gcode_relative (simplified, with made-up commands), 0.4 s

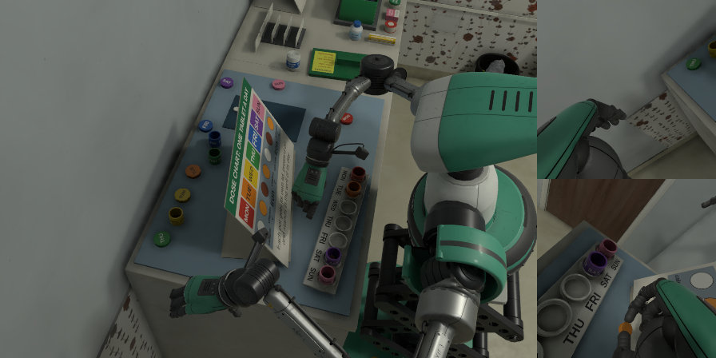R 382 5 77, -1 -1 -100, 9 100 -1, 5, tips 17 32 107, 18 59 109, 7 44 63, -10 43 56, -22 42 51. L 532 380 212, 0 0 -100, -100 0 0, 96, tips 15 12 123, 21 -106 124, 4 -106 125, -13 -107 122, -28 -104 102. Base. Camera 335 755 1172, 13 -59 -79, -97 -25 2

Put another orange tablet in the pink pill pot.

T1 G91 G1 X-34.4 Y87.3 Z6.7 A0.0 B0.1 C9.6 S0.0
